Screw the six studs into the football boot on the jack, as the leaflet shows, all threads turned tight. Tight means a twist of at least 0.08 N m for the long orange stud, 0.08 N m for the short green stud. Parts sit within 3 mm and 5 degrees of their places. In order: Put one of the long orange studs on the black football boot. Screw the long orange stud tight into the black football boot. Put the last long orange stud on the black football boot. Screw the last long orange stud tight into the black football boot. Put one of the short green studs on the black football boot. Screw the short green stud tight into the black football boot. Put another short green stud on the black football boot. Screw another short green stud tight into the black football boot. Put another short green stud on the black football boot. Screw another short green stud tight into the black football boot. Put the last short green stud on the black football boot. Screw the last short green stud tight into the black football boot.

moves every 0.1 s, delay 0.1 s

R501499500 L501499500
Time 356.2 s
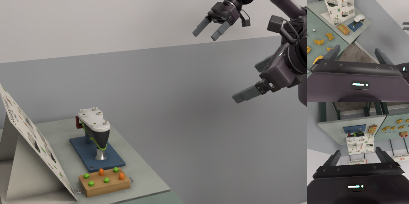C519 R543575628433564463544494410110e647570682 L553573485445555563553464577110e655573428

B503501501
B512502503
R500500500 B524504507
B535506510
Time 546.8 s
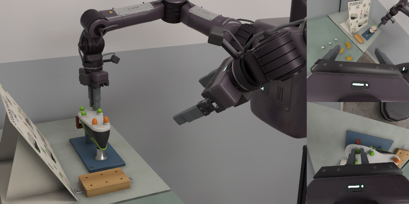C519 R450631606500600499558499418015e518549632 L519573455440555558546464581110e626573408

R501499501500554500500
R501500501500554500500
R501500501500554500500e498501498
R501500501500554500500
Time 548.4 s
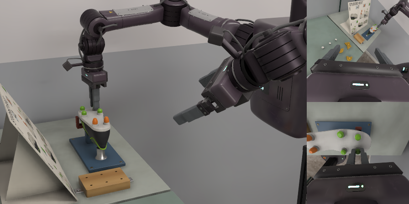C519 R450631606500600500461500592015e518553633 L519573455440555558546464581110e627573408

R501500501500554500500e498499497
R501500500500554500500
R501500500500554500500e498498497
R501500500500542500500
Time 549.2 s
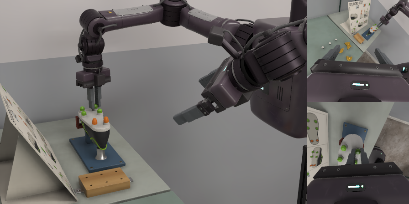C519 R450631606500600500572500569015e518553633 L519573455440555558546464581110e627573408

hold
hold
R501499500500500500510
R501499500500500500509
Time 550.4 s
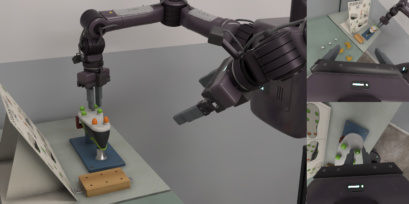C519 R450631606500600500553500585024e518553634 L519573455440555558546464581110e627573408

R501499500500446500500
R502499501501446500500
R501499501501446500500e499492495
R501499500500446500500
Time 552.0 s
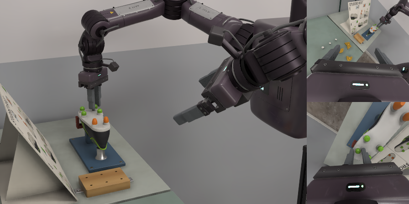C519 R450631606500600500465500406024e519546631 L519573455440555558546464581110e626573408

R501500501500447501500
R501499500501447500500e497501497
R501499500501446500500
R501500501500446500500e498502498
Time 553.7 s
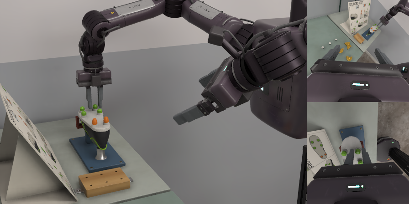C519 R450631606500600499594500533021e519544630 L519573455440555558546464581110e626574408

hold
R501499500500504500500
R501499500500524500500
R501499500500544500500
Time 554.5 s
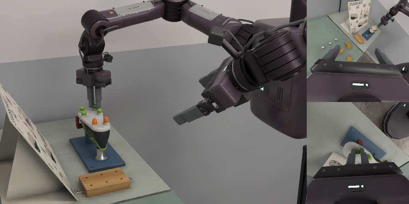C519 R450631606500600500591500458016e519548632 L519573455440555558546464581110e626574408

R501499500500553501500
R501499501500554501500e498504500
R501499501500554500500
R501499501500554500500
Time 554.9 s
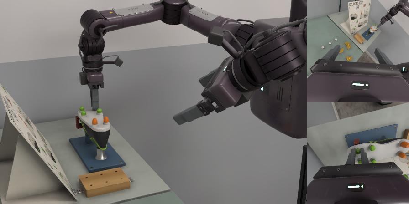C519 R450631606500600500530500405016e518551633 L519573455440555558546464581110e626573408

R501499501500554500500
R502499501500554500500e498501498
R502499501500554501500
R501499501500554500500e498500497
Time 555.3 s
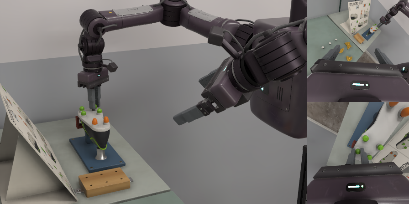C519 R450631606500600500440500420016e518553633 L519573455440555558546464581110e627573408

R501499501500554500500e498498496
R501499501500554500500
R501499501500554500500e498499497
R501499501500554500500
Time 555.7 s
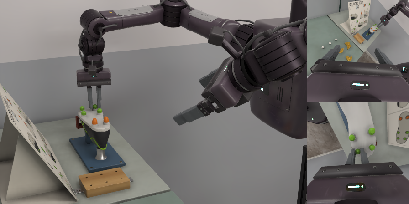C519 R450631606500600499402500481016e518553634 L519573455440555558546464581110e626574408

R501499501500554500500e498498497
R501499501500554500500
R501499501500554500500e498497496
R501499501500554500500
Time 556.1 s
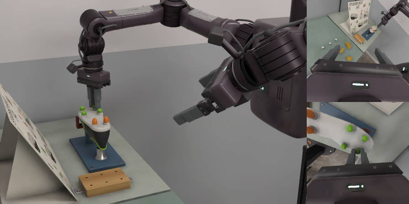C519 R450631606500600499427500568016e518553634 L519573455440555558546464581110e627573408

R501499501500554500500e498500497
R501499501500554500500
R502499501500553500500e498498497
R502500501500554500500
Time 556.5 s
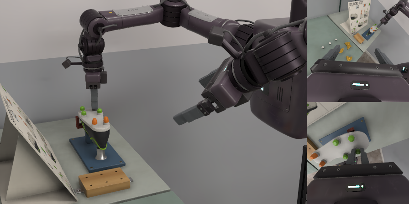C519 R450631606500600500501500600016e518553633 L519573455440555558546464581110e626574408

R501500500500554500500e499500498
R501499500500550500500
R501499500500531500500e499498497
hold
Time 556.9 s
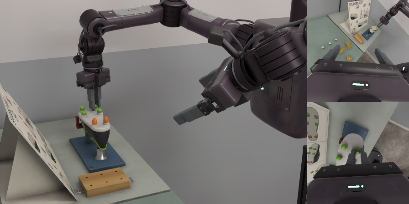C519 R450631606500600500570500572016e518553633 L519573455440555558546464581110e626573408

hold
hold
R501499500500500500510
R501499500500500501508
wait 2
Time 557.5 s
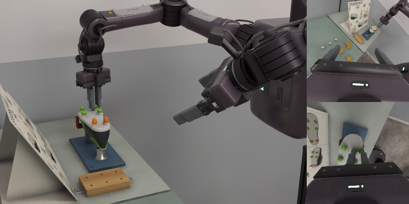C519 R450631606500600500572500569016e518553633 L519573455440555558546464581110e626574408

R502500500500497500500
R502500500500481500500
R501499501500463500500
R501499501500456500500
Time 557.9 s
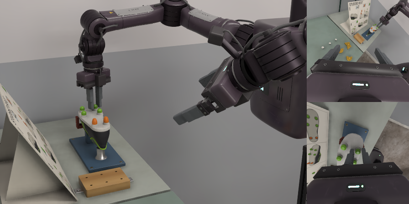C519 R450632606500600500563500578024e518553634 L519573455440555558546464581110e626574408

R502499500500455500500e498493495
R502499499500455500500
R501499500501455500500
R501499500501455500500
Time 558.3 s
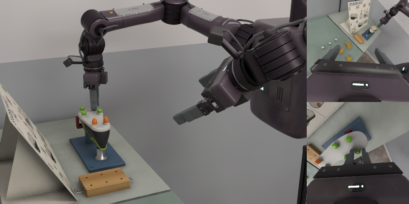C519 R450631606500600499499501600024e519551633 L519573455440555558546464581110e626573408

R501499500500455500500e499493495
R501499500500455500500
R501499501500455500500
R501499501500455500500
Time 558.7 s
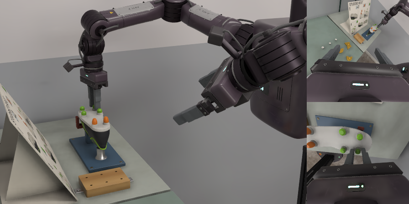C519 R450631606500600500441500581024e519548632 L519573455440555558546464581110e626574408

R502499500500458500500e499493495
R502499500500474500500
R501499500
hold
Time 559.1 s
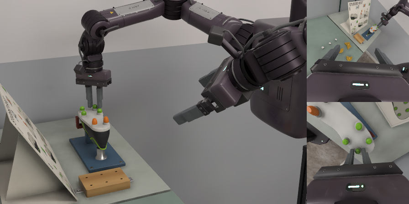C519 R450631606500600499404500528024e519546631 L519573455440555558546464581110e626573408

R501500500500500501500
hold
hold
R501499501500500500476
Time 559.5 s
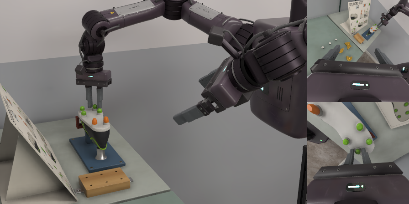C519 R450631606500600499404500527024e519546631 L519573455440555558546464581110e626573408

hold
R502499500
hold
hold
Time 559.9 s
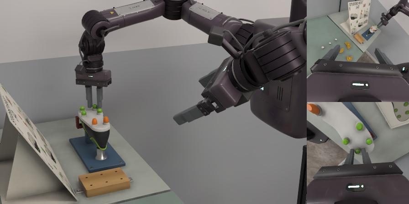C519 R450631606500600499404500527024e519546631 L519573455440555558546464581110e626573408

hold
R501499500500504500500
R501499500500523500500
R501499500500543500500
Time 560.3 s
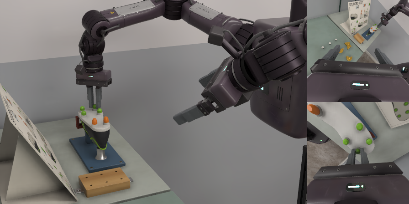C519 R450631606500600499404500529015e519546631 L519573455440555558546464581110e626573408

R501499501500551500500e497505499
R501499501500552500500
R501499501500552500500
R501499500499552500500
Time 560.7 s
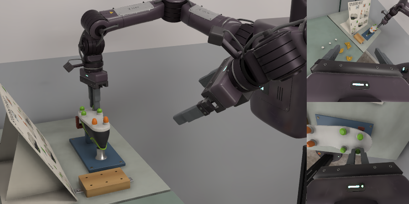C519 R450631606500600500448500586015e518549632 L519573455440555558546464581110e627573408

R501499500499553501500e497504499
R501500501500552501500
R501500501499546500500
R501500501499540500500
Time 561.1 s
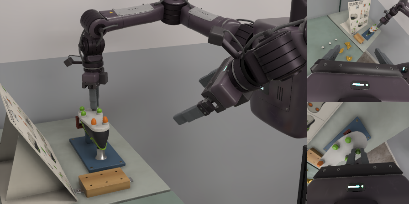C519 R450631606500600500525500597016e518551633 L519573455440555558546464581110e627573408

R502500501500530500500
R501500501500521500500e498499497
R501500501500513500500
R502500500500507500500
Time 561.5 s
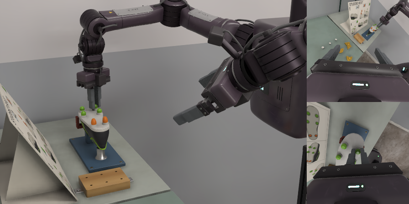C519 R450631606500600500564500577016e518553633 L519573455440555558546464581110e627573408

hold
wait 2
R501500501500500500516
hold
hold
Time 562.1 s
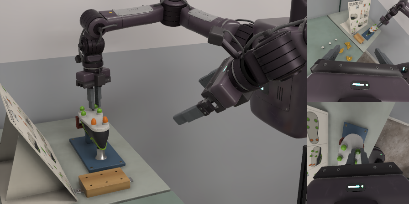C519 R450631606500600500571500570016e518553633 L519573455440555558546464581110e627573408

hold
R501499500
hold
hold
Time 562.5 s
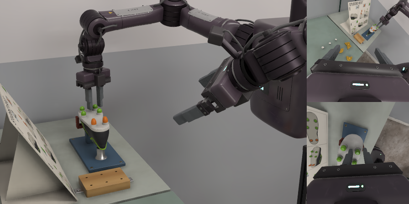C519 R450632606500600500571500570032e518553633 L519573455440555558546464581110e627573408

R501495500
R501490500500498500500e500490495
R502486501503487500500e499484491
R502482502507474500500e498480487
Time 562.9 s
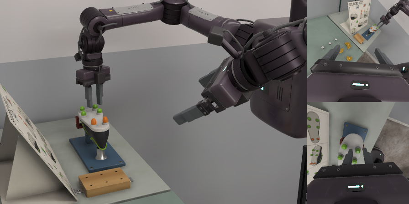C519 R450629606500600501568500573032e518551633 L519573455440555558546464581110e627573408

R502477502510463501500e499477486
R502473502512455502500e506477492
R505472502513451504500e513481503
R506473501512451507500e520488515
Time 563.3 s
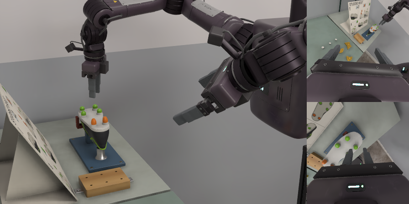C519 R450618607492599515514486598032e520541630 L519573455440555558546464581110e626573408

R505479500510451509500e524499525
R503485499509452510500e524515531
R502489498506459509500e519530531
R501492498503469507500e513537526
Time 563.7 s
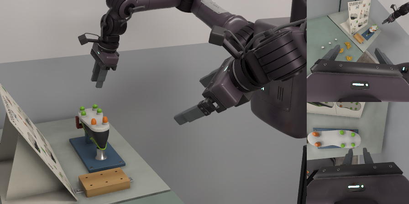C519 R452610606466593514448470580032e531542641 L519573455440555558546464581110e627573408

R500495499502481505500
R501498500501491503500
R501498499500497501500
hold
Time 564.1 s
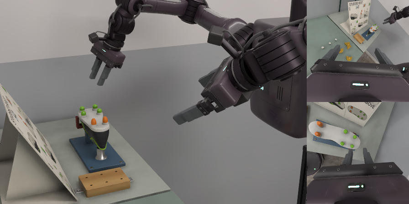C519 R452608606458590506432464564032e536553649 L519573455440555558546464581110e626573408

hold
hold
hold
hold
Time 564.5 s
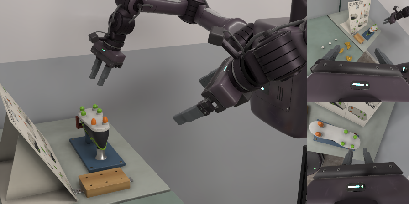C519 R452608606458591506432464564032e536553649 L519573455440555558546464581110e626573408

hold
hold
hold
hold
